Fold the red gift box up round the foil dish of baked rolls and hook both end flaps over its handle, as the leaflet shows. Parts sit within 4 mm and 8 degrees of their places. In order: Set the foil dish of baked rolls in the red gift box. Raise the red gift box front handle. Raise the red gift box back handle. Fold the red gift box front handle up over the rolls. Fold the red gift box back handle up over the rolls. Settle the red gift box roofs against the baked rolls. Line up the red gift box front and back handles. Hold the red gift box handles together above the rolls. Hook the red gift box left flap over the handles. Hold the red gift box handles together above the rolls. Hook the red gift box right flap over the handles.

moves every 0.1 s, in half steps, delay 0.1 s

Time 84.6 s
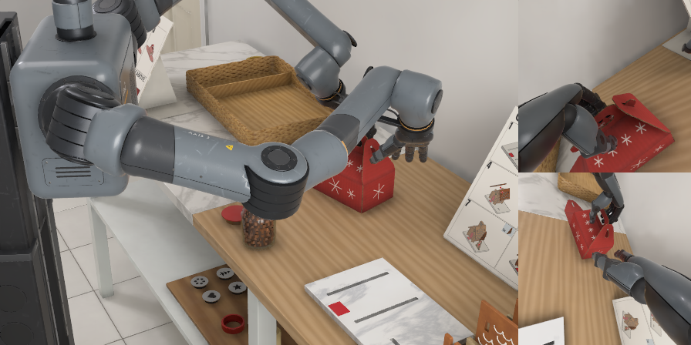C528 R570680574495598480521521595047t571587586i534646592m506656597r478647593e507634497 L553689634499600497420497439033t517478623i526429625m506428624r485428621e478592671

L500474500
L499456502
L499440502
L498434499
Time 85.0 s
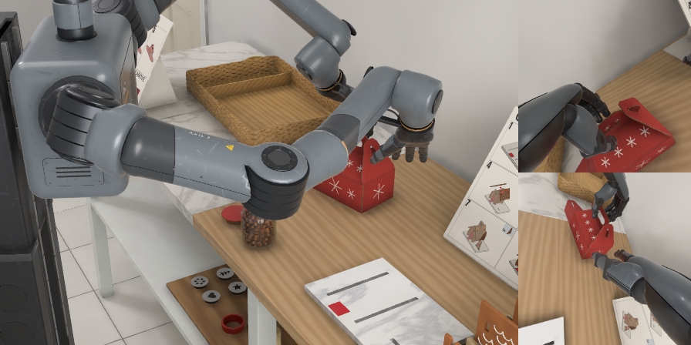C528 R570680574495598480521521595047t571587586i534646592m506656597r478647593e507634497 L553682634499600497420497439033t517478623i526429625m506428624r485428621e476590672

L498436499e477474503
L500450500
L501468498
L500484500
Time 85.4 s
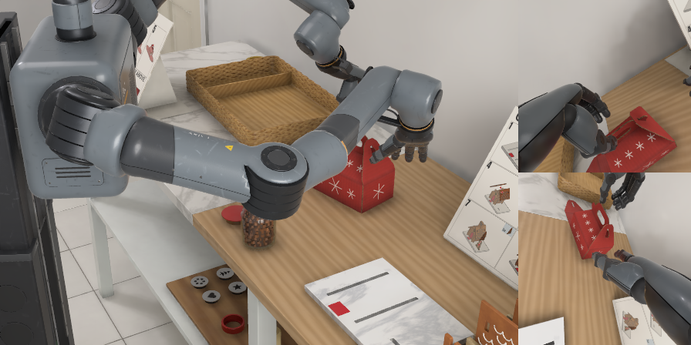C528 R570680574495598480521521595047t571587586i534646592m506656597r478647593e507634497 L553670634499600497420497440033t517478623i526429625m506428624r485428621e471585673

L502494501500498500500
hold
hold
Li500499500
Lt509495501i501487501m500495502r500499500
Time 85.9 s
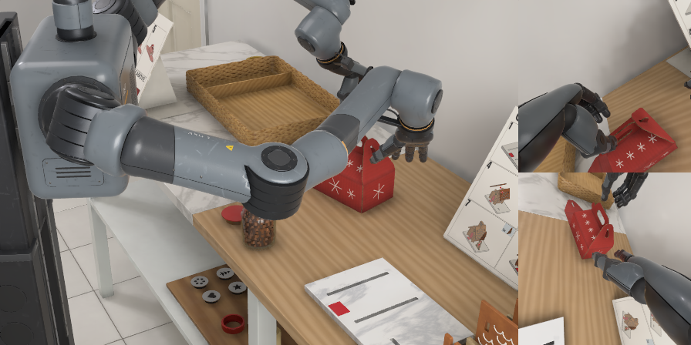C528 R570680574495598480521521595047t571587586i534646592m506656597r478647593e507634497 L553669634499600497421497439033t517478623i526429625m506428624r485428621e471585673

Lt536477495i504463496m500472504r499486502
Lt551458481i506442482m500445496r496458497
Lt541442464i506442471m500432481r494440485
Lt522455467i505461472m500446474r494442472
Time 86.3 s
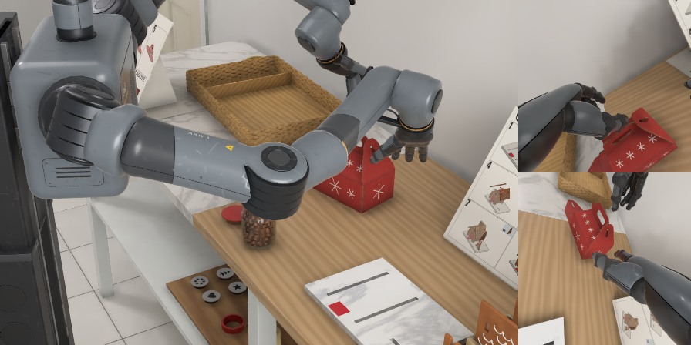C528 R570680574495598480521521595047t571587586i534646592m506656597r478647593e507634497 L553669634499600497421497439049t560452615i530383617m506389627r483401623e471585673

Lt503473480i502481481m500470478r496464474
Lt500493495i501494492m500486485r498483483
Lt498495497
hold
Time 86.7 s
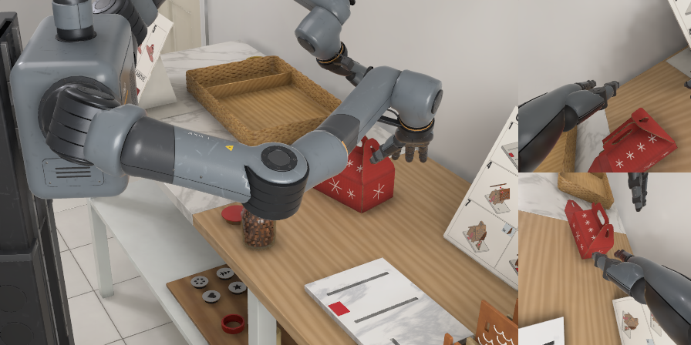C528 R570680574495598480521521595047t571587586i534646592m506656597r478647593e507634497 L553669634499600497421497439049t572416589i533357596m506346600r478353594e471585673

Rt504491507i499496507m500498503r500500501
Rt504466521i498486516m500487513r501495507
Rt484434535i496470526m500474521r502486514
Rt447414530i496468524m500464522r503474522
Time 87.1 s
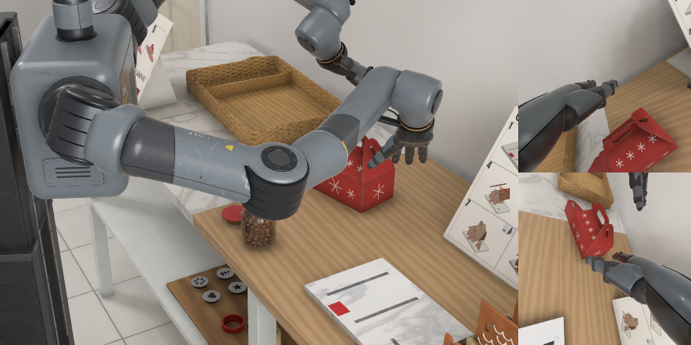C528 R570680574495598480521521595058t576569599i533638602m506649605r478645596e507634497 L553669634499600497421497439047t571413586i533356596m506344598r478352593e471585673

Rt445431517i497477515m500468515r503472519
Rt461464504i498486507m500478508
Rt487482496m500487502r502484507
Rt493493497r501490504
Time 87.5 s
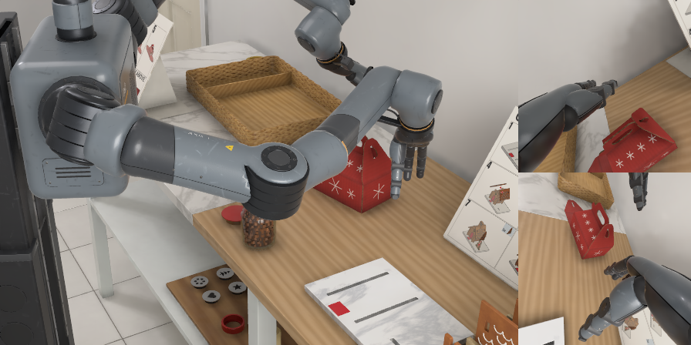C528 R570680574495598480521521595096t523493624i529608623m506612625r481616618e507634497 L553669634499600497421497439047t571413586i533356596m506344598r478352593e471585673

R499498502t495502500i500497501m500494500r501490502 L496500500
R495494513500504500500t495511501i499492501m500491500r501489501 L481504505499504502500
R490490531503508499500t498516501i499489501m500487500r501488500 L461510512498508503500
R484482553505514496500t499514500i499487500m500488500r501488500e506492515 L435518521498512503500
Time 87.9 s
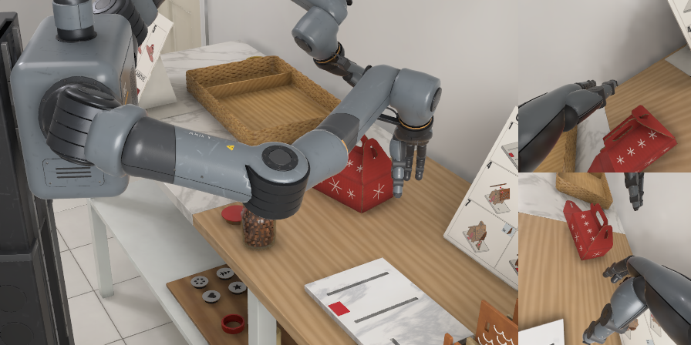C528 R569679576495598480523521595089t517496624i529601625m506602625r482602621e507634498 L550670634498600497420496441047t571413586i533356596m506344597r478352593e469585675

R479474571505518496500t500511500i499488500m500488500r501488500 L413522529499514506500
R476470579506520497500t500512500i499488500m500488500r501488500 L400524531498516508500
R475472580507520495500t500513500i499487500m500488500r501488500 L398526530498518508500
R475474580507522495500t500511500i499488500m500488500r501488500 L400530531498518508500
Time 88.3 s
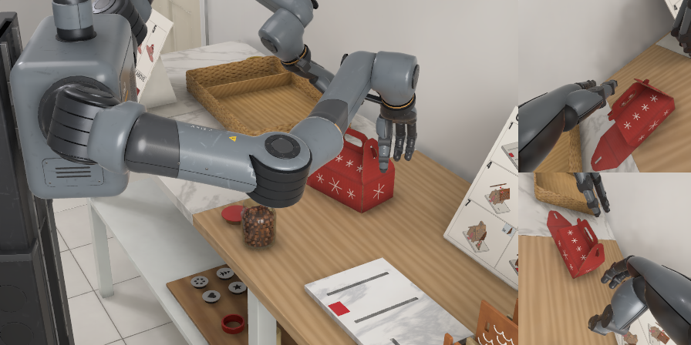C528 R565674592495599485537516592058t517511624i527585625m506587624r484587621e509632503 L531674641494600496414492450047t571413586i533356596m506344597r478352593e454588684

R476478579507522495500t500503500i499490500m500488500r501489500 L401532529498516508500
R477486577507520495500t500501500i500495500m500495500r500495500 L404538528498516508500
R478492575509518496500t500502500i500497500m500495500r500496500 L406544528498516508500
R478500572509518496500m500498500r500498500 L409550527498516508500
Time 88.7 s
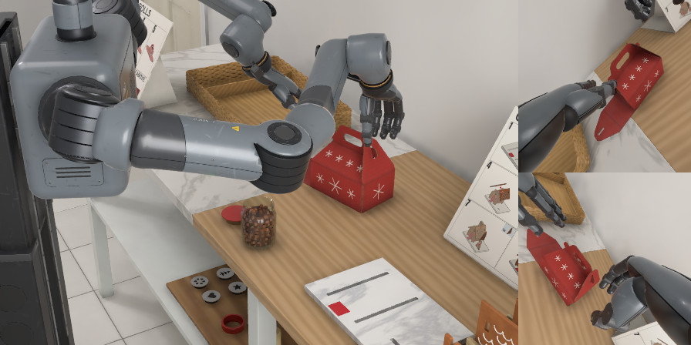C528 R560670609496600491551510585040t517518624i526574625m506575625r485575621e509632512 L509682647488599495408488462047t571413586i533356596m506344597r478352593e429597691

R479504571506520497500t500505499i500496499e497498546 L410554525498516508500
R480504569506520497500t500501500i500499500 L412552526496516507500e403508473
R480504569507518495500 L412552526496514507500e422484467
R481508563506516494500 L421556527499512506500e453470474
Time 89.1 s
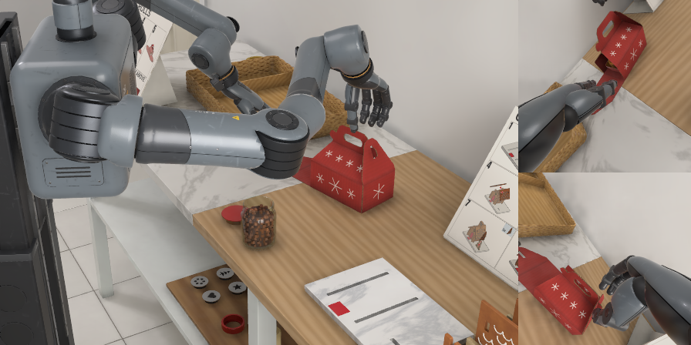C528 R555670625497600496563504577034t517521623i526572624m506573625r485574621e508632523 L490693653483598495405482474047t571413586i533356596m506344597r478352593e406602687

R486510554505514496500 L437558522500512504500e492468486
R492516535504510497500 L467564514500508504500
R496520516 L492566507
R500518504 L504552505
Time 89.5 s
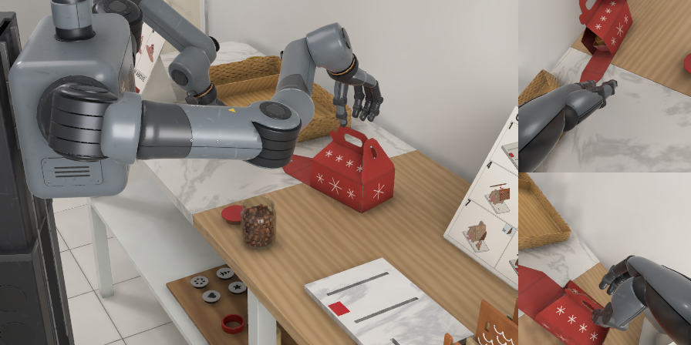C528 R552673635500600499570501571036t517520624i526573625m506573625r485574621e506632532 L478707657480598496404479481047t571413586i533356596m506344597r478352593e403596685

R503512499 L506534501
R499506497 L503516499500500500500
L500504500
hold
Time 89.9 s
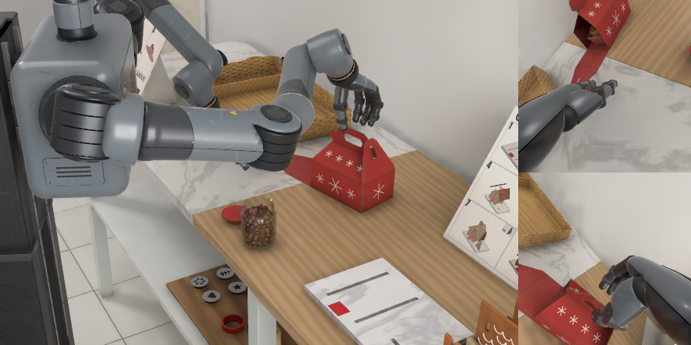C528 R553675636500600499570500571036t517520624i526573625m506573625r485574621e506634533 L479714658479598496404479481047t571413586i533356596m506344597r478352593e413598688

hold
R503508499t500503500i500498500m500497500r500497500
R505518498502502501500t500505500i500495500m500495500r500495500
R504530497m500495500r500495500
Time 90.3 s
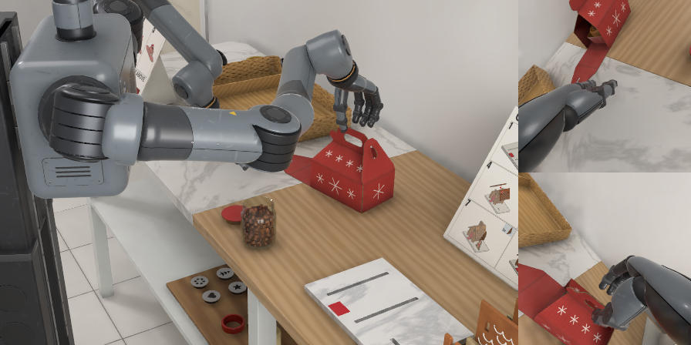C528 R553677636500600500570500571033t517522624i526572625m506572625r485572621e506634533 L479714658479598496404479481047t571413586i533356596m506344597r478352593e413598689

R502538497t500505500i500495500m500495500r500495500
R501542498t500504500i500495500m500495500r500495500
R500542500t500504500i500495500m500495500r500495500
R500536500t500504500i500495500m500495500r500495500
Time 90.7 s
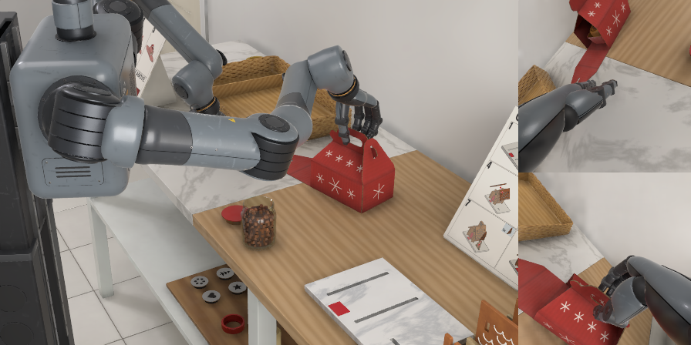C528 R553685635500600500571500571021t517527624i525565625m506565625r486566621e505638533 L479714658479598496404479481047t571413586i533356596m506344597r478352593e413598689

R500524500t500504500i500495500m500495500r500495500
R500512500t500505500i500495500m500495500r500495500
Rt500505500i500495500m500495500r500495500
Rt500505500i500495500m500495500r500495500
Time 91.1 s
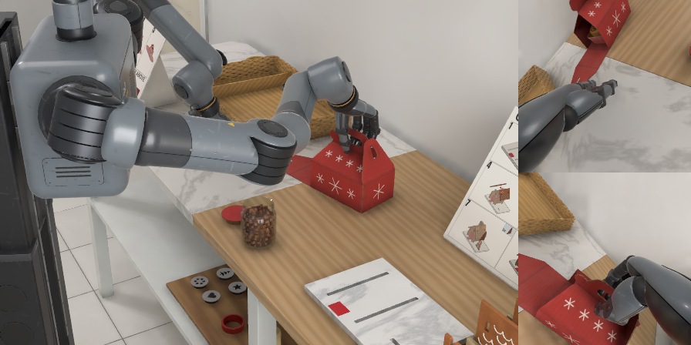C528 R553690635500600500571500571011t517532624i525560625m506559625r486560621e503641533 L479714658479598496404479481047t571413586i533356596m506344597r478352593e413598689

Rt500505500i500495500m500495500r500495500
Rt500505500i499495500m500495500r500495500
Rt500503499i500498499m500499499r501494500
Rt501512495i500494497m500498498
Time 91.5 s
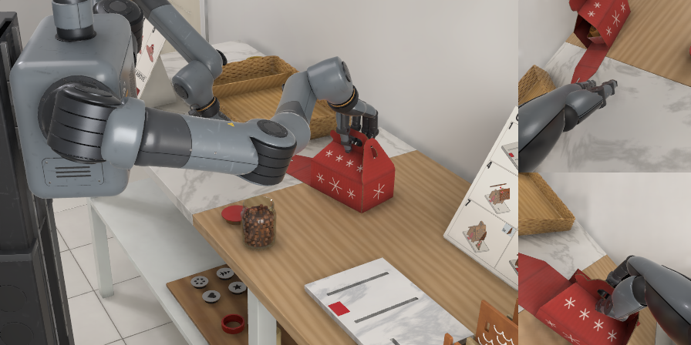C528 R553690635500600500571500571001t517536624i524554625m506554625r487554621e503641533 L479714658479598496404479481047t571413586i533356596m506344597r478352593e413598689

R500498500t503523490i499488494m500495497
R500490500t504530485i499484492m500493496r500494497
R498478499t504527486m500493496
R499464497t504527487i499483492m500492496
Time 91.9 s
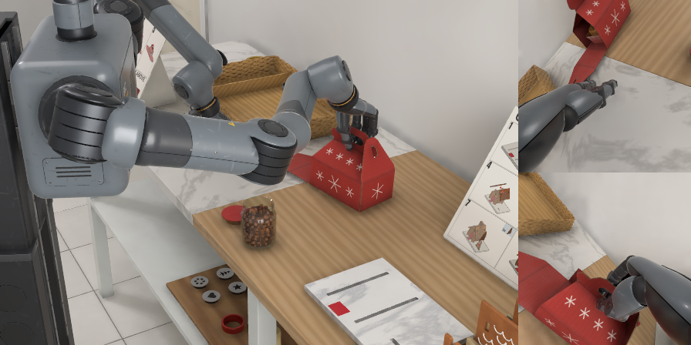C528 R553689635500600500571500571000t517540622i524554624m506553623r487551621e504640533 L479714658479598496404479481047t571413586i533356596m506344597r478352593e413598689

R501450498
R500444500
R498448499r500496498e508474498
R497460501e506476497
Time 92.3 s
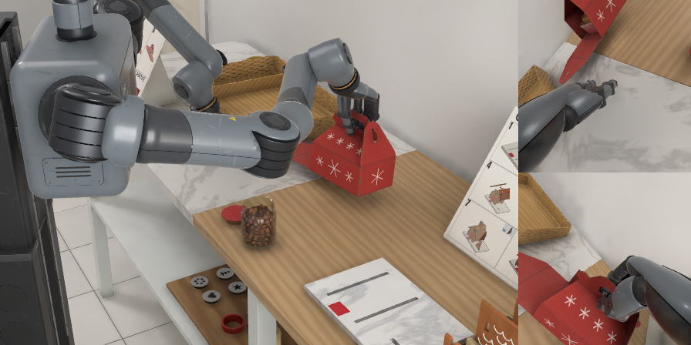C528 R553678635500600500571500571000t517540622i524554624m506553623r487550621e505637533 L479714658479598496404479481047t571413586i533356596m506344597r478352593e413598689

R500474500
R500486500
hold
hold
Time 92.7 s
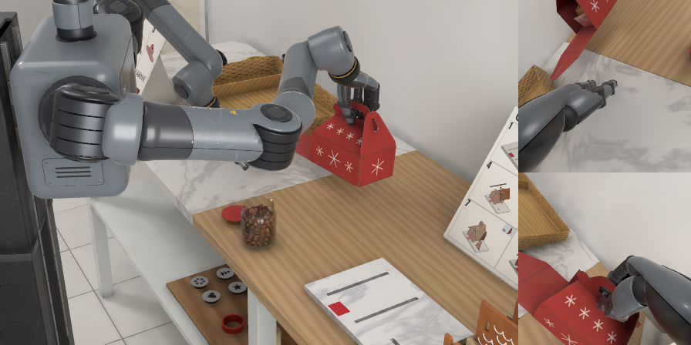C528 R553674635500600500571500571000t517540622i524554624m506553623r487550621e506633532 L479714658479598496404479481047t571413586i533356596m506344597r478352593e413598688

hold
L508500502
L517500507500502500500
L528502511500504500500
L537504516500506500500
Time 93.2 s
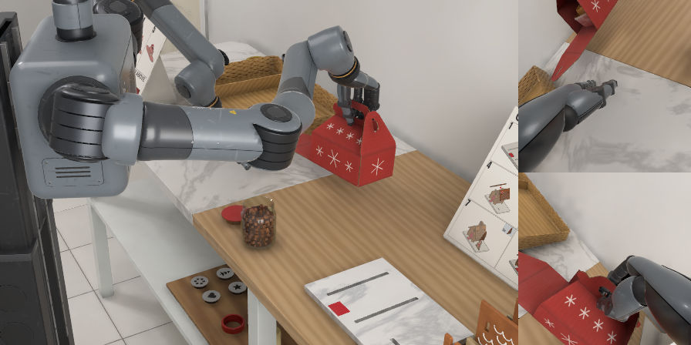C528 R553674635500600500571500571000t517540622i524554624m506553623r487550621e506633532 L481714658479598496404479481047t571413586i533356596m506344597r478352593e414598689

L540504518500506500500
L540502518500506500500
R501504498 L536500518500506500500
R499512497501500498500 L525500516501504498500
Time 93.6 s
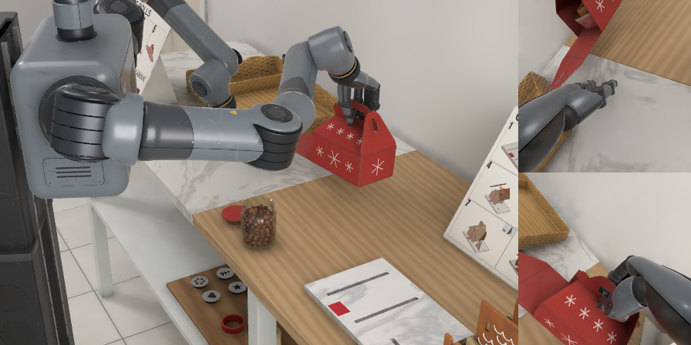C528 R553674635500600500571500571000t517540622i524554624m506553623r487550621e506633532 L489715662479598497403479486047t571413586i533356596m506344597r478352593e422599691

R498522499502500497500 L514500512501502498500
R498530499504500497500 L505500512
R497534498504500497500 L500500512
R498534499503500495500 L499498511
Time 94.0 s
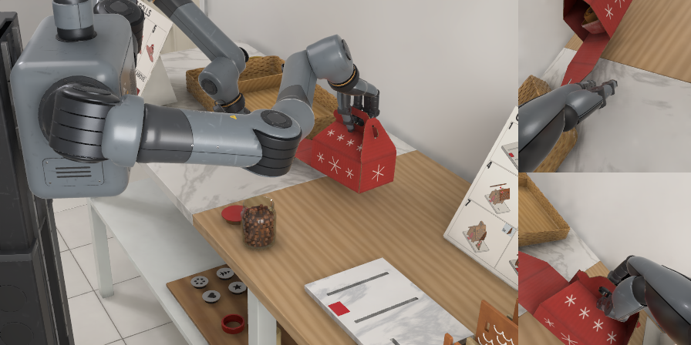C528 R553679635501600502571498571000t517540622i524554624m506553623r487550621e505636531 L493715665479598498403479488047t571413586i533356596m506344597r478352593e424599691

R498536499503500495500 L499498511
R497536501504498497500 L499498511
R498530499504498497500 L502490505500502500500
R498522499502500497500 L507480499
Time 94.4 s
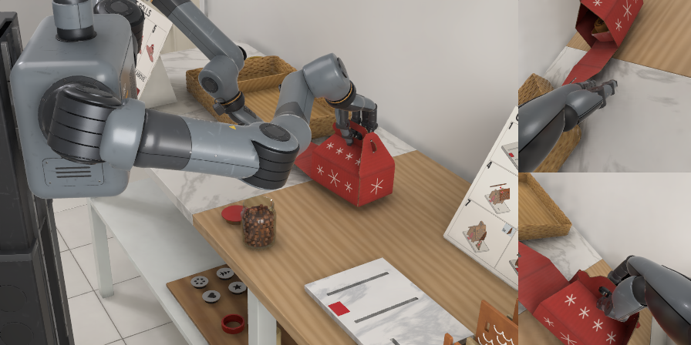C528 R553687635504600504570494571000t517540622i524554624m506552623r487550621e504641530 L493715668479598498403479488047t571413586i533356596m506344598r478352593e423599691

R498512499 L513470493500502500500
R498504499 L519460487500504500500
L526456482500504500500
L531458478500504500500i501496495
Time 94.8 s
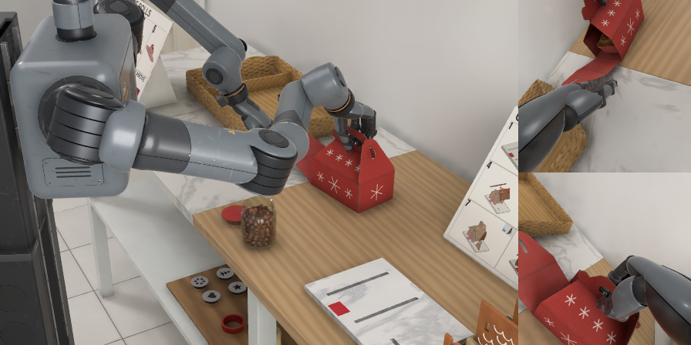C528 R553690635506600505570492571000t517540622i524554624m506552623r487550620e504643530 L496708667479598498403479490047t571413586i533357596m506344597r478352593e420598690

L534460476500506500500i501496494
L535464474500506500500i501496494
L535470471500504500500
L535472471500504500500i500497495
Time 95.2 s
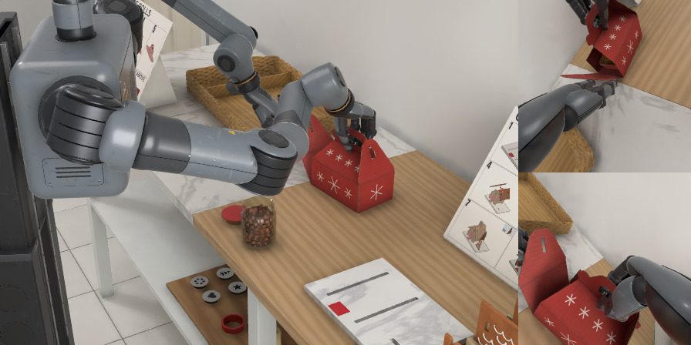C528 R553690635506600505570492571000t517540622i524554624m506552623r487550620e504643530 L503700662479598499402479494047t571413586i534355594m506344597r478352593e422598690

Rt503526488i498482491 L527478476
L517488482498502499500i500497494
L508494491
Li500499498
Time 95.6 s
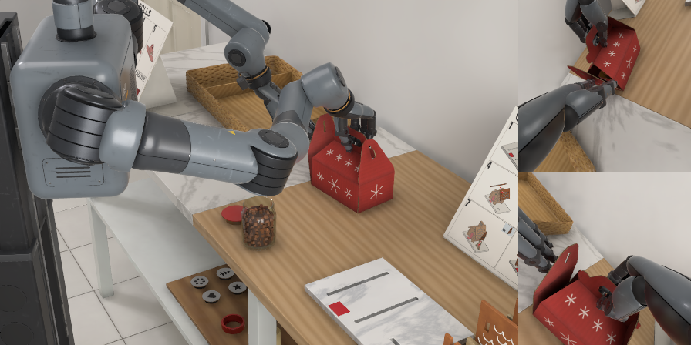C528 R553690635506600505570493571000t517540622i524554624m506552623r487550620e504643530 L509695656479598499402479496048t571413586i534354593m506344597r478352593e427598691

Li500500499
L500500500
Li500499498
hold
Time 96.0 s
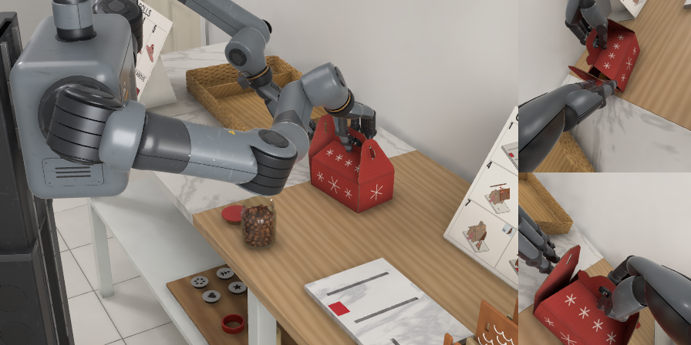C528 R553690635506600505570493571000t517540622i524554624m506552623r487550620e504643530 L509695656479598499402479496047t571413586i533356595m506344597r478352593e427598691

hold
L502498497
L505496491
L511494485502502501500
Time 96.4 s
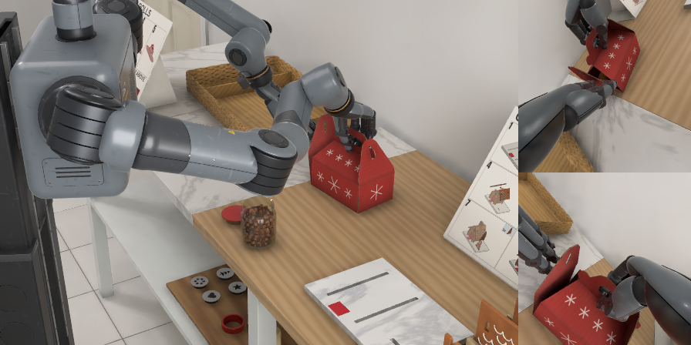C528 R553690635506600505570493571000t517540622i524554624m506552623r487550620e504643530 L509695656479598499402479496047t571413586i533357596m506344597r478352593e427598691

L513494482502504501500
L513494482
L512494484
L510496487498502499500
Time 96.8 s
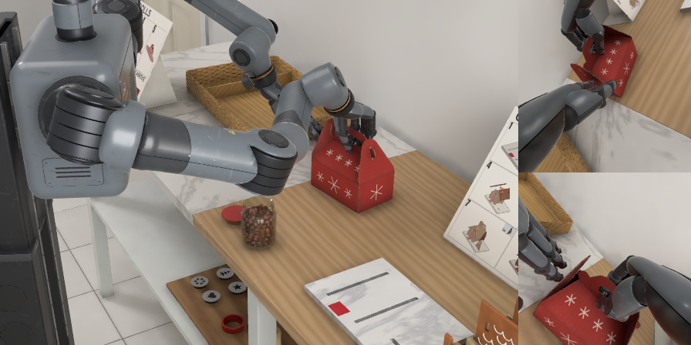C528 R553690635506600505570493571000t517540622i524554624m506552623r487550620e504643530 L512694653479598500402479498046t571413586i533357596m506344597r478352593e431598691

L509496489i501496495
L509498489i501495493
L508498491i501495493
L507498492i501496494
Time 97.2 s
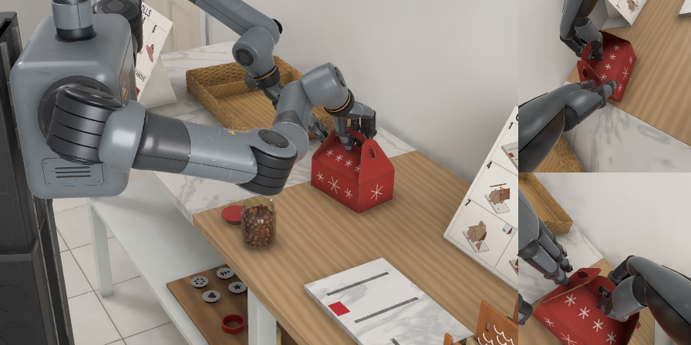C528 R553690635506600505570493571000t517540622i524554624m506552623r487550620e504643530 L513693650479598499402479498047t571413586i533356595m506344597r478352593e433598691

Li501496493
Li501496493
L503498495i501495492
Li501495491
Li501495491
Li501495490
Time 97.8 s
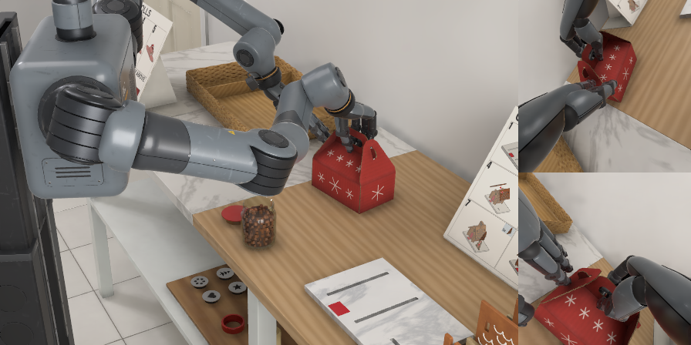C528 R553690635506600505571493571000t517540622i524554624m506552623r487550620e504643529 L514693650479598499402479497047t571413586i534355594m506344597r478352593e434598691

Li501494489
Li501494488
L498498503i501493487
L490494513i501494487
L478484527i501495489
L464474539i500503504
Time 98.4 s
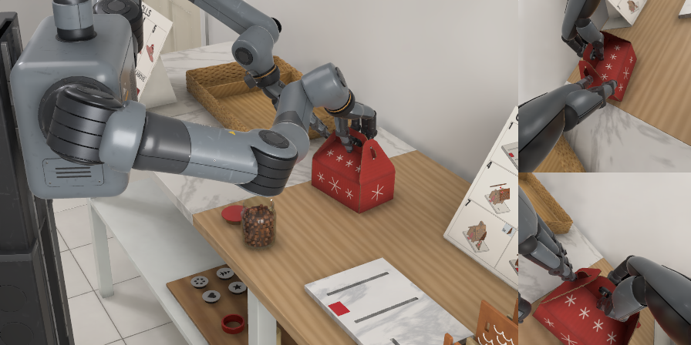C528 R553690635505600505570493571000t517540622i524554624m506552623r487550620e504643529 L512692651479598499402479498050t571413586i534349584m506344597r478352593e432598691

L452458544i499505509e407500489
L446446543i499505509e396506481
L456450533i500503506
L469466522
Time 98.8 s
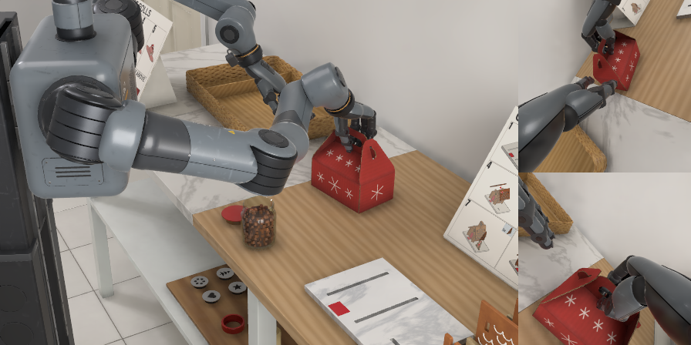C528 R553690635506600505570493571000t517540622i524554624m506552623r487550620e504643530 L502682660480598500402480499048t571413586i534353590m506344597r478352593e413598688

Rt504525489m500492496 L485484510
L498496503
hold
hold
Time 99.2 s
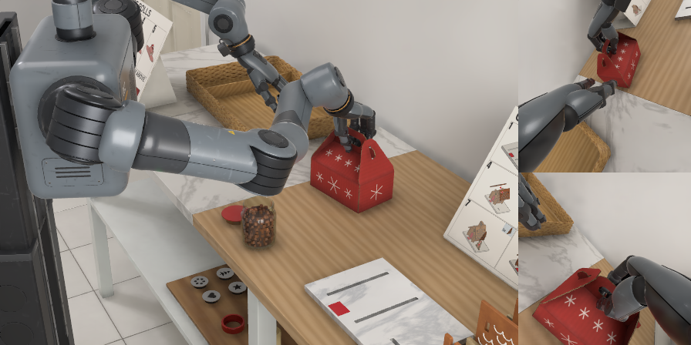C528 R553690635505600505570493571000t517539623i524554624m506552623r487550620e504643530 L499679662480598500402480499048t571413586i534354592m506344597r478352593e405598686

Rt503520492i499487494m500494497r500497499
Rt501507498i500495498m500498499r500499500
Rt500499500i500501500m500501500r500501500
Rt500499500i500501500r500502500
Rt500498500i500502500m500502500r500502500
Rt500498500i500502500m500503500r500503500
Rt500495500i501506500m500507500r499507500
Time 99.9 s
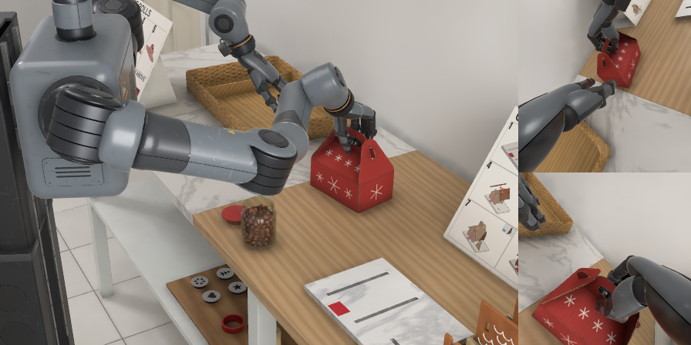C528 R553690635506600505570493571002t517536623i524556624m506554623r487552621e504643530 L499679663479598500402479499048t571413586i534354592m506344597r478352593e405598686

R500502500t499487500i501512500m500513501r499514500
Rt499482500i501514501m500515501r498518500
Rt500488500m500512501
Rt500495500
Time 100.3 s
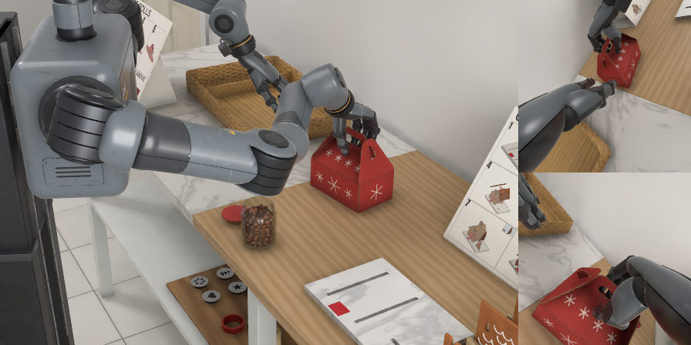C528 R553690635505600505570493571029t517523623i525569625m506568624r486567621e504643530 L500679663479598500402479499048t571413586i534354592m506344597r478352593e405598686

Ri500502500
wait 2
R500498500t500501500
R501490498
R501478498
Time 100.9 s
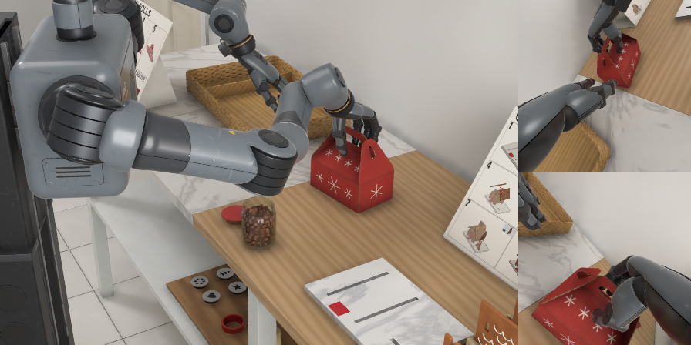C528 R553690635505600505570493571034t517521623i526572625m506572625r485572621e504643530 L500679663479598500402479499048t571413586i534354592m506344597r478352593e405598686

R500460500
R498446499e511472497
R498438499e512466495
R498434499
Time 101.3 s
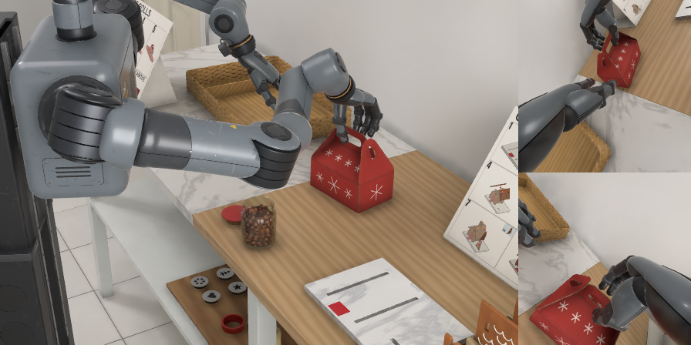C528 R553680635506600505570492571034t517522623i526572625m506572625r485572621e505640529 L499679663479598499402479499048t571413586i534354592m506344597r478352593e405598686

R492436489
R481436480
R469440469
R463444463 L498498499
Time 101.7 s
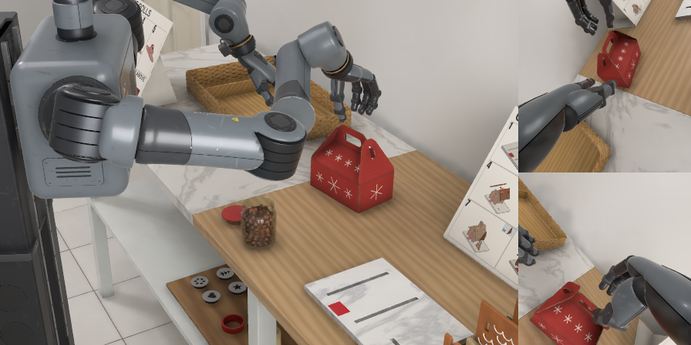C528 R550666632506600505570492571034t517522623i526572625m506572625r485572621e507634526 L500679663479598499402479499048t571413586i534354592m506344597r478352593e405598686

R470458467
R480474479
R490488490
hold
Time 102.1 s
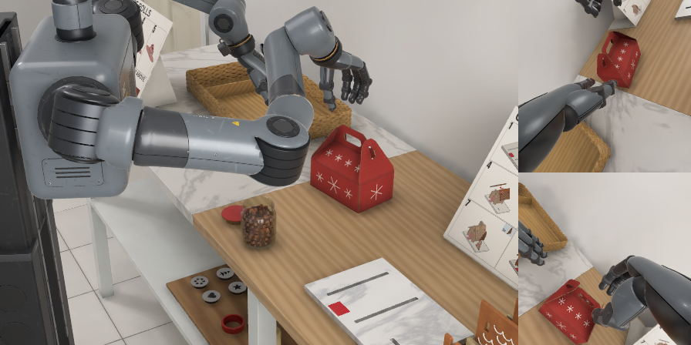C528 R544658626506600505570492571034t517522623i526572625m506572625r485572621e509632519 L499678662479598500402479499048t571413586i534354592m506344597r478352593e405598686

hold
hold
hold
hold
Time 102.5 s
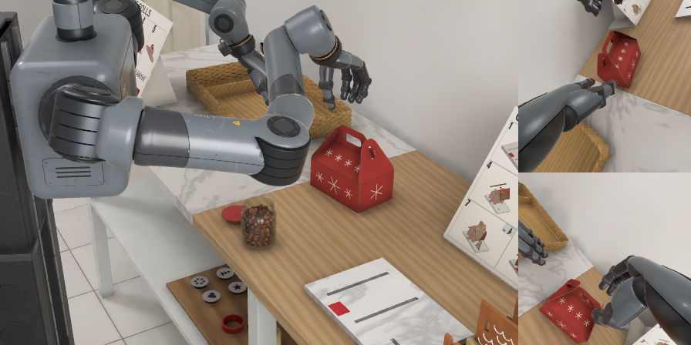C528 R544658626505600505570493571034t517522623i526572625m506572625r485572621e509632519 L499679663479598499402479499048t571413586i534354592m506344597r478352593e405598686

hold
hold
hold
hold
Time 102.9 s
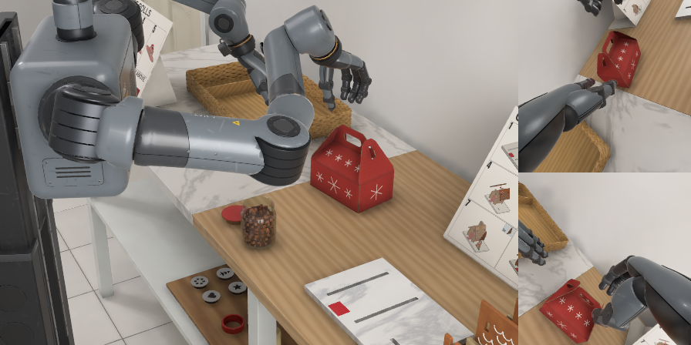C528 R544658626505600505570493571034t517522623i526572625m506572625r485572621e509632519 L499679663479598499402479499048t571413586i534354592m506344597r478352593e405598686

hold
hold
hold
hold
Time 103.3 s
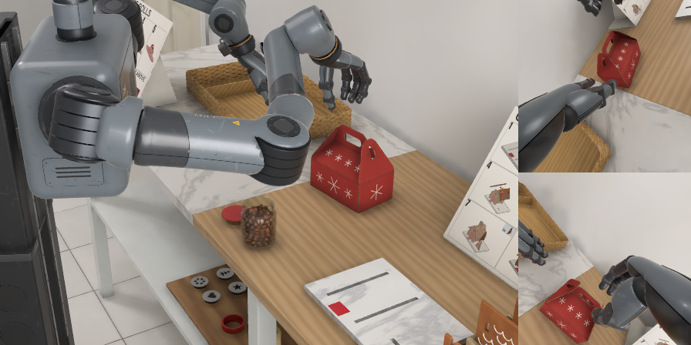C528 R544658626505600505570493571034t517522623i526572625m506572625r485572621e509632519 L499679663479598499402479499048t571413586i534354592m506344597r478352593e405598686

done
